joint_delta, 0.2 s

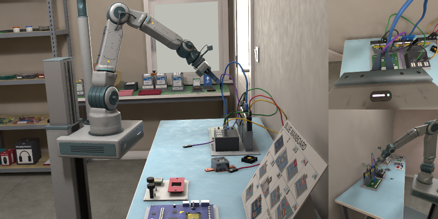R joints -75 15 -46 116 -26 16 46, 547 260 262, 68 10 -73, 18 -98 4, 11. Torso joints 539. Base. Camera 811 -1696 571, -26 94 -22, 97 25 -5

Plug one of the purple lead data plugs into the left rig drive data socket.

R461486466522472498526489 B500500500
